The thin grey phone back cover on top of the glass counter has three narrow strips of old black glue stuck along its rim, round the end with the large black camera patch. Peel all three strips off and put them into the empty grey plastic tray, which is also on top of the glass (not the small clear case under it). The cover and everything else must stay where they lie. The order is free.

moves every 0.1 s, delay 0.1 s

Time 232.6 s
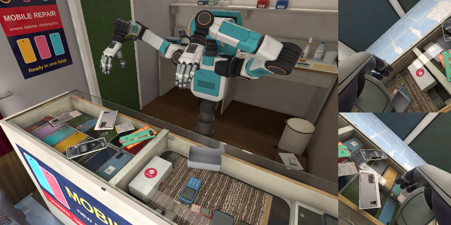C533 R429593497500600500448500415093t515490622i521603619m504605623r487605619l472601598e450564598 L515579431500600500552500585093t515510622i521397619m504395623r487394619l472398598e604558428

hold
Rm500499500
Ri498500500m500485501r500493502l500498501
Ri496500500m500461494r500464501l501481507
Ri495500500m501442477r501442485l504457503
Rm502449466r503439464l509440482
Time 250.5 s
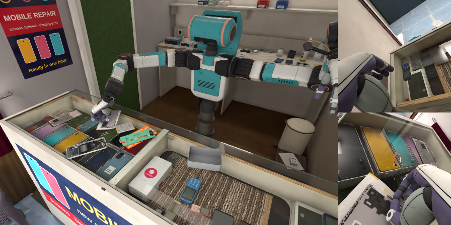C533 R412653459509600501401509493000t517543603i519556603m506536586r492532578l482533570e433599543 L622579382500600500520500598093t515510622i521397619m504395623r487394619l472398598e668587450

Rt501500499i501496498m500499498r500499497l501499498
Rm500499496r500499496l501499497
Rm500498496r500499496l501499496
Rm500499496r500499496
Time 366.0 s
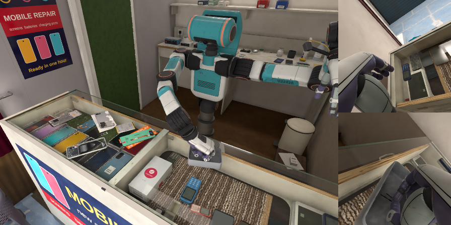C533 R534650393500600500598500482000t517541604i520550601m507533570r492529564l483531557e497602473 L622579382500600500520500598093t515510622i521397619m504395623r487394619l472398598e668587450

R500499500
hold
hold
Rt501504498i500499499m500500506r500500504l501499504
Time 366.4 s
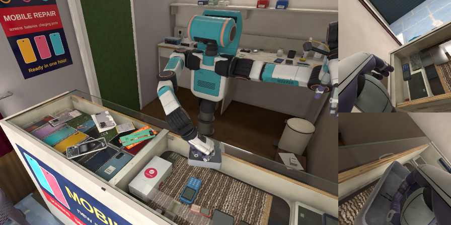C533 R534650393500600500598500482000t517541604i520550601m507533570r492529564l483531557e497602473 L622579382500600500520500598093t515510622i521397619m504395623r487394619l472398598e668587450

Rt500499500i499503501m500501505r500501510l500500508
Rt501495500i499506502m500502511l500500506
Rt500493500i499507502m500502507l499502509
Rt500495500m500501504r499502505l500502507
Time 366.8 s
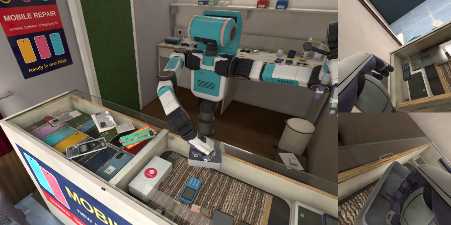C533 R534650393500600500598500482000t517537603i519556603m507534580r492530574l482531565e497602473 L622579382500600500520500598093t515510622i521397619m504395623r487394619l472398598e668587450

Rt500499501m500501503
Rt500502500m499501503
Rt500502500
Rm500501503l500500501
Rm500501503
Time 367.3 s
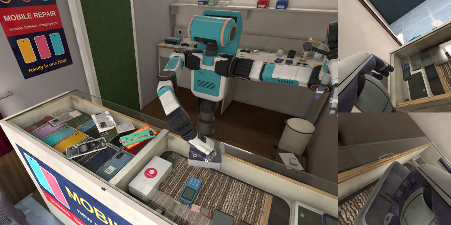C533 R534650393500600500598500482000t517537604i519559604m506536585r491532578l482532570e497602473 L622579382500600500520500598093t515510622i521397619m504395623r487394619l472398598e668587450

hold
R500490500t500503500i500497499m500501502
R500474500t500504500i500495499
R497461503t500504500
R491456508i500496499
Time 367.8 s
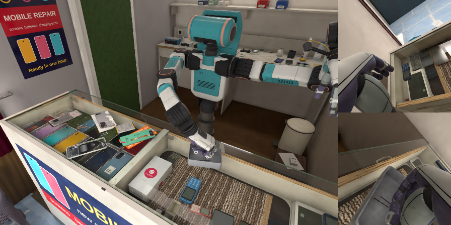C533 R533640393500600500598500482000t517540604i519555603m507536587r491532578l482532570e496597473 L622579382500600500520500598093t515510622i521397619m504395623r487394619l472398598e668587450

R479465515i500498499e467481511
R467482524t500501500e452493518
R458495529t500502500e447501523
R456500531
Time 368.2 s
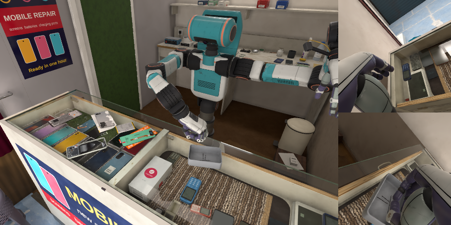C533 R520630402500600499598500482000t517541604i520554603m507536587r491532578l482532570e477593481 L622579382500600500520500598093t515510622i521397619m504395623r487394619l472398598e668587450

R457502531501500500500t500503500
R458502531t501500498i501497498m500499499r500499499l501500500
R457501530m500498496r500499496l501500497
R457501530e468501531
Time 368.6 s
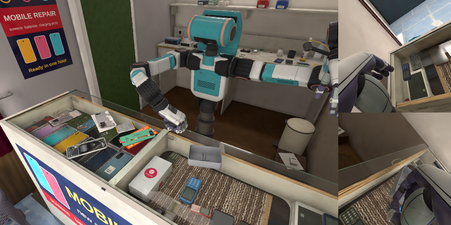C533 R502631416499600500598501481000t518541604i520553602m507536585r491531577l482532569e459595494 L622579382500600500520500598093t515510622i521397619m504395623r487394619l472398598e668587450

R458502531501499501500i500498499m500498496r500499496l501499497
R458501531m500499496r500499496l501500497
R457501530r500499496
R457501530m500500497l501500498e479501531
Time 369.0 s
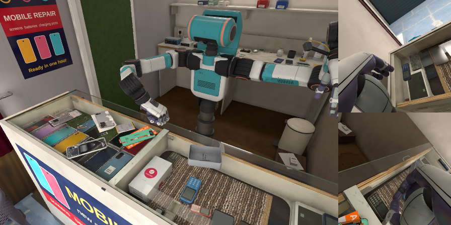C533 R483632429498600500598502482000t518540603i520552602m507534580r492530573l482531565e447597508 L622579382500600500520500598093t515510622i521397619m504395623r487394619l472398598e668587450

R458501530r500500497e481499532
R458501530e483499532
R458501530500500501500e485501531
R457501530e488502529
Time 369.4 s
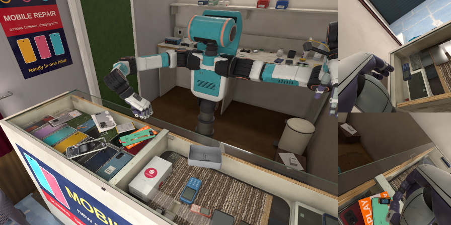C533 R464632443498600500598502482000t518540603i520552602m507534579r492530571l482531564e439597522 L622579382500600500520500598093t515510622i521397619m504395623r487394619l472398598e667587450

R458501530e490502528
R458501530e491499524
R457502530
R457500530501500501500
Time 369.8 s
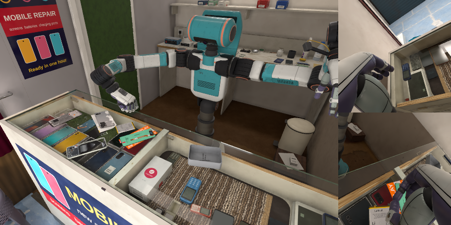C533 R445633456498600500598502482000t518540603i520552602m507534579r492530571l482531564e435597534 L622579382500600500520500598093t515510622i521397619m504395623r487394619l472398598e667587450

R458500531
R458501531
R458504530e497498514
R459508529e498498512
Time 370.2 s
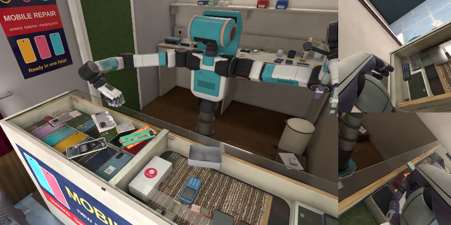C533 R426634469497600500598503482000t518540603i520552602m507534579r492530571l482531564e433597542 L622579382500600500520500598093t515510622i521397619m504395623r487394619l472398598e667587450

R465515525
R474524519
R483527512
R489524508
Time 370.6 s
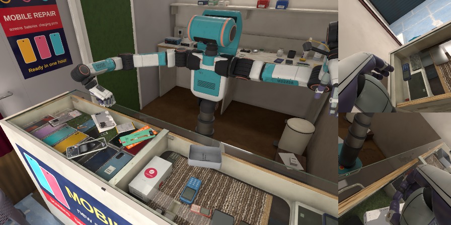C533 R414643478498600500598502482000t518540603i520552602m507534579r492530571l482531564e433600545 L622579382500600500520500598093t515510622i521397619m504395623r487394619l472398598e668587450

R493518505500500501500
R495514504
R497509503
hold
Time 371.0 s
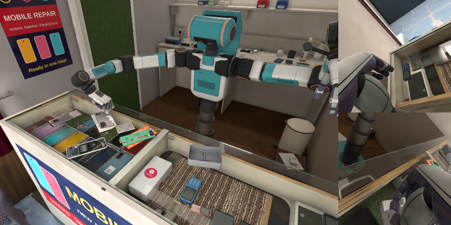C533 R411650480497600500598503482000t518540603i520552602m507534579r492530571l482531564e433603545 L622579382500600500520500598093t515510622i521397619m504395623r487394619l472398598e668587450

hold
hold
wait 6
R500503500
R500506500
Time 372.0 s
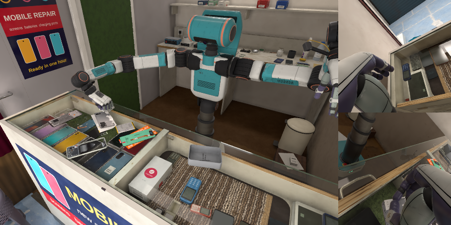C533 R411650480497600500598503482000t518540603i520552602m507534579r492530571l482531564e433603545 L622579382500600500520500598093t515510622i521397619m504395623r487394619l472398598e668587450

R500507500
R500505500
hold
Rt500505498i501496497
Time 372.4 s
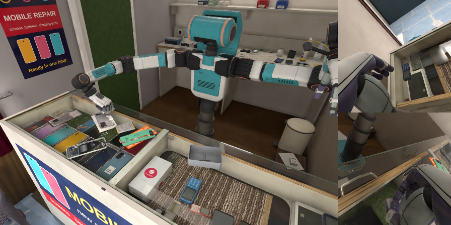C533 R411652480497600500598503482000t518541603i520552602m507534579r492530571l482531564e433604545 L622579382500600500520500598093t515510622i521397619m504395623r487394619l472398598e668587450

Rt501509496i502493495m500499497r500500497l501500498
Ri502492495m500499496r500499496l501500497
Rt501508496m500499496r500499496l501500496
Rm500499496r500499496l501500497
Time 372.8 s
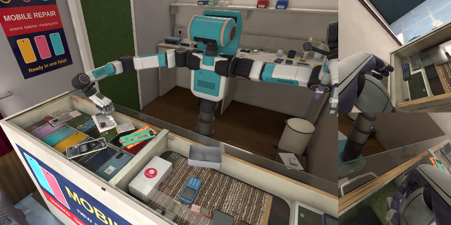C533 R411652480497600500598503482000t517542602i520551601m507533575r492529568l483531560e433604545 L622579382500600500520500598093t515510622i521397619m504395623r487394619l472398598e668587450

Rm500499496r500500496l501500497
Rm500500496
R502501501500502500500m500500497r500500497
R505501501500505500500
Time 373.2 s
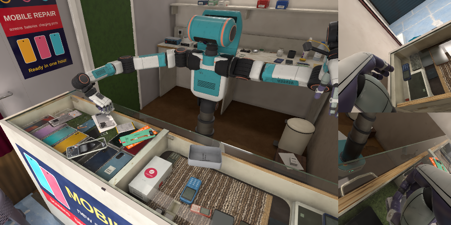C533 R412652480497600500598503481000t517542602i520551601m507533571r492529564l483531557e433604546 L622579382500600500520500598093t515510622i521397619m504395623r487394619l472398598e668587450

R508501501500507500500t502508496
R509501501500509500500
R511501501500510500500
R511501502500510500500e499497519
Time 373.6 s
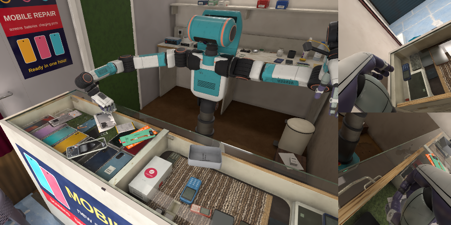C533 R416653480496600501595504469000t517542602i520551601m507533570r492529564l483531557e433604552 L622579382500600500520500598093t515510622i521397619m504395623r487394619l472398598e668587450

R511500502500511500500
R512500501500511499500
R511500501500510500500l501500500
R509500501500509500500
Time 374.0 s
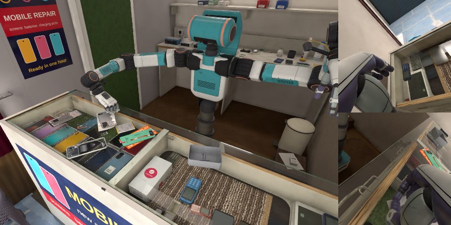C533 R420653481496600502589504454000t517542603i520551601m507533570r492529564l483531557e432603560 L622579382500600500520500598093t515510622i521397619m504395623r487394619l472398598e668587450

R507500501499506500500
R504500501499504500500
R502500501
R501500500
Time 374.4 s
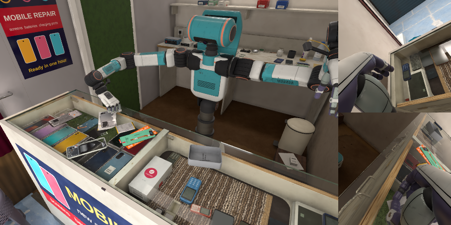C533 R423653481497600502585504448000t517542603i520551601m507533570r492529564l483531557e433603563 L622579382500600500520500598093t515510622i521397619m504395623r487394619l472398598e668587450

hold
hold
hold
hold
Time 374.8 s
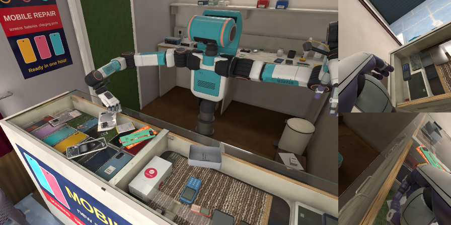C533 R423653481497600502585504448000t517542603i520551601m507533570r492529564l483531557e433603563 L622579382500600500520500598093t515510622i521397619m504395623r487394619l472398598e668587450

hold
hold
hold
R500501501
hold
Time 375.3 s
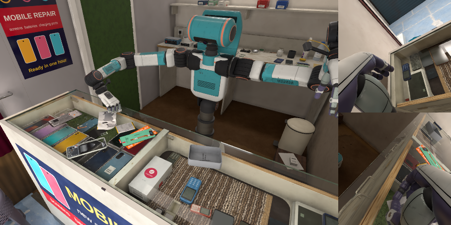C533 R423653481497600502585504448000t517542602i520551601m507533570r492529564l483531557e433603563 L622579382500600500520500598093t515510622i521397619m504395623r487394619l472398598e668587450

hold
hold
R500501500
hold
hold
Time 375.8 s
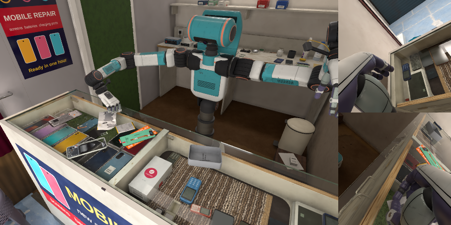C533 R423653481497600502585504448000t517542602i520551601m507533570r492529564l483531557e433603563 L622579382500600500520500598093t515510622i521397619m504395623r487394619l472398598e668587450

hold
hold
hold
hold
hold
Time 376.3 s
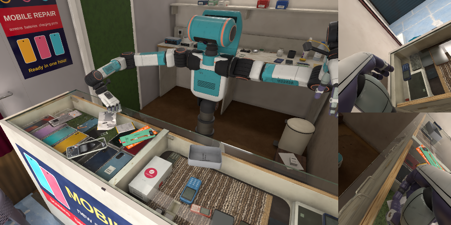C533 R423653481497600502585504448000t517542602i520551601m507533570r492529564l483531557e433603563 L622579382500600500520500598093t515510622i521397619m504395623r487394619l472398598e668587450

hold
hold
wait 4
R498497501
R495493501
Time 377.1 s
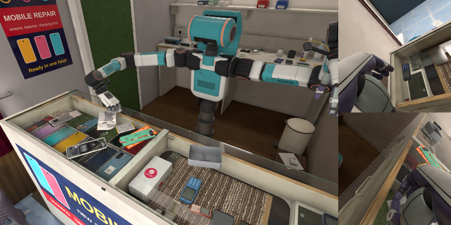C533 R423653481497600502585504448000t517542602i520551601m507533570r492529564l483531557e433603563 L622579382500600500520500598093t515510622i521397619m504395623r487394619l472398598e668587450

R490493501500498500500
R486496502500495500500
R483500502500493500500
R482503502500493500500
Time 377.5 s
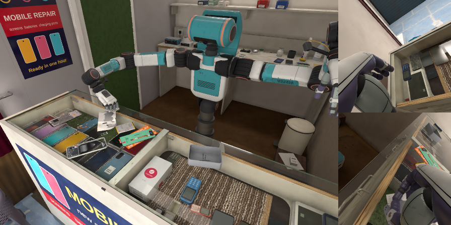C533 R418651481497600501588503452000t517542603i520551602m507533570r492529564l483531557e432603559 L622579382500600500520500598093t515510622i521397619m504395623r487394619l472398598e668587450

R488505502500496500500t501504498i501496498m500499498r499500497l500500498
R496505501t501500500i500500499m500500499r499500499l501500500
R500504501m500500503r499501501l501500503
Rm500501506r500501504l501500506
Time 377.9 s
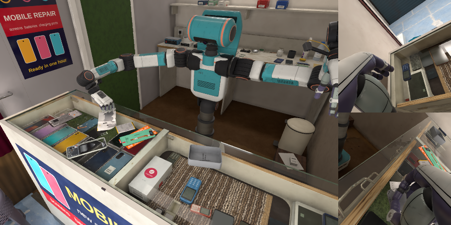C533 R413652482497600501590503457000t517541603i520552602m507532569r492528563l483531556e432604557 L622579382500600500520500598093t515510622i521397619m504395623r487394619l472398598e668587450

R500502500t501504498i501496497m500501507r500501504l501501506
Rt502508496i502493495m500501503r500500501l501500503
Rt502509496i502492495m500500498r499500497l501500499
Rm500499496l501500498
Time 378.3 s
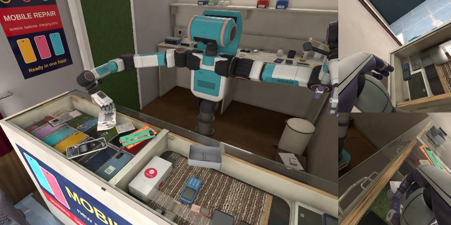C533 R413653482497600501590503457000t517542602i520551601m507533575r492529568l483531561e432604556 L622579382500600500520500598093t515510622i521397619m504395623r487394619l472398598e668587450

Rm500499496r500500496l501500498
Rr500500497l501500499
Rm500500498
Rl500500499
R502501500500501500500
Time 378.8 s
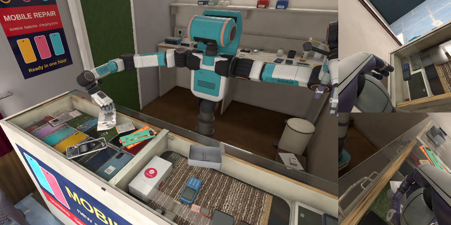C533 R413653482497600501590503457000t517542602i520551601m507532570r492529564l483531557e432604556 L622579382500600500520500598093t515510622i521397619m504395623r487394619l472398598e668587450

R504501500500504500500
R506501500500506500500
R507501500500507500500l501500500
R508501500500508500500
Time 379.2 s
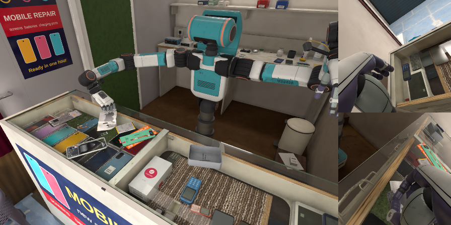C533 R415653482497600501587504450000t517542602i520551601m507532570r492529564l482530557e432604560 L622579382500600500520500598093t515510622i521397619m504395623r487394619l472398598e668587450

R508501500500508499500
R507501501500508499500
R506501500500507500500
R504501500500505500500
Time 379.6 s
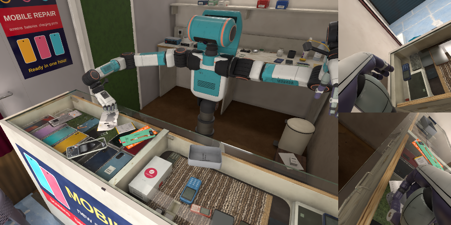C533 R418653482497600502580504441000t517542602i520551601m507532570r492529564l483531556e433603564 L622579382500600500520500598093t515510622i521397619m504395623r487394619l472398598e668587450

hold
hold
hold
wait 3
R501493501i501493496
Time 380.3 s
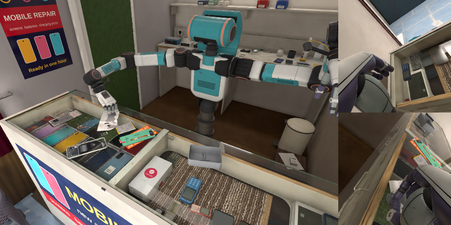C533 R419653482497600502579503439000t517542602i520551601m507532570r492529564l483531556e433603565 L622579382500600500520500598093t515510622i521397619m504395623r487394619l472398598e668587450

R501483501t500500503i499501503m500500503r499500503l501500502e500493502
R500471501500503500500t498484509i497517509m500502507r499501507l500501509e499487502
R499462502500506500500t497471510i496528510m499502510r499502512l500500510
R496455506499511499500t497474507i496530509l500502510
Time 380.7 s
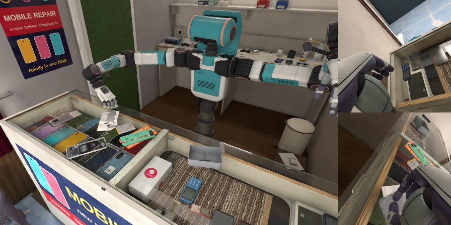C533 R419641482497600502577503436007t516528611i517566610m507534577r492530571l482531563e433599566 L622579382500600500520500598093t515510622i521397619m504395623r487394619l472398598e667587450

R492450510499515499500t499484501m499503508r500501507
R489450516499517499500t501492500m500502507r500501503l500502504
R486452519499518499500t501496500
R486458519499516499500 L500500500
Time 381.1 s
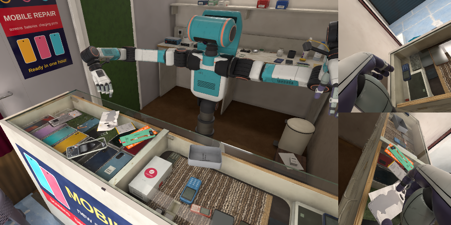C533 R414620489499600501558501419035t515511613i515585614m506536586r491531578l482532569e434594574 L622579382500600500520500598093t515510622i521397619m504395623r487394619l472398598e667587450

R489466515499513499500m500500501l500500501 L500500500
R494481509l500500501
R498494503500502500500
hold
